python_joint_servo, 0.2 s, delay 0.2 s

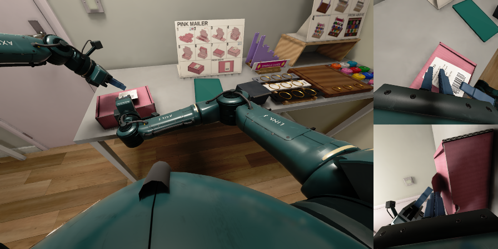R joints 74 -3 -100 88 -11 -81 8, 546 147 102, 97 21 -12, -12 -3 -99, 0. L joints -62 147 42 75 -29 40 131, 623 177 120, 33 -50 -80, -84 -55 0, 15. Torso joints 295. Base. Head -10 49. Camera 105 -14 419, 64 -12 -76, -18 -98 0
right.servo_j([1.289, -0.059, -1.747, 1.534, -0.184, -1.413, 0.146])
right.gripper.move(0.000)
left.servo_j([-1.077, 2.560, 0.741, 1.308, -0.500, 0.705, 2.290])
left.gripper.move(0.015)
torso.move(0.295)
base.move(0.000, 0.000, 0.000)
head.move(-0.182, 0.862)

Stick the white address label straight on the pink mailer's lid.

right.servo_j([1.274, -0.058, -1.745, 1.533, -0.152, -1.407, 0.136])
left.servo_j([-1.153, 2.558, 0.770, 1.356, -0.589, 0.563, 2.403])
